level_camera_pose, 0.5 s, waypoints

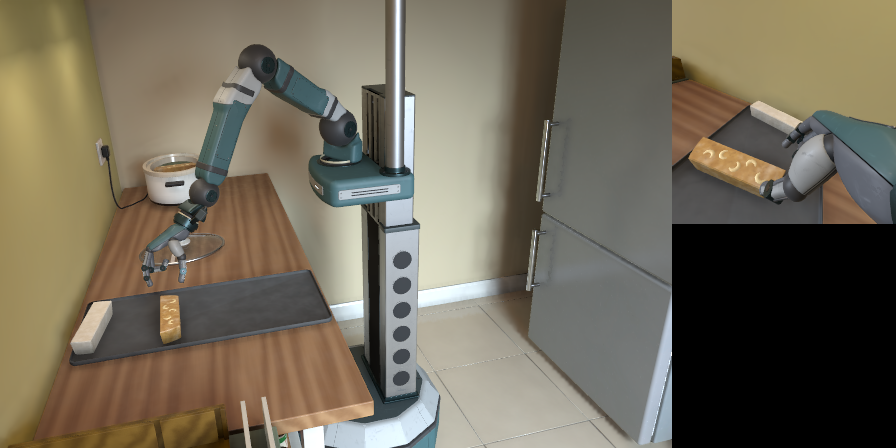R -443 619 1181, 8 90 -43, -98 -1 -22, 38, tips 15 10 124, 15 84 125, 6 43 74. Base. Camera 711, -1 38 92, 100 4 0
R389655545508590457402499478038t500500500i500500500m500500500 B500500500

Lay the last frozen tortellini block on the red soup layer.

R393657529513590457404500471039
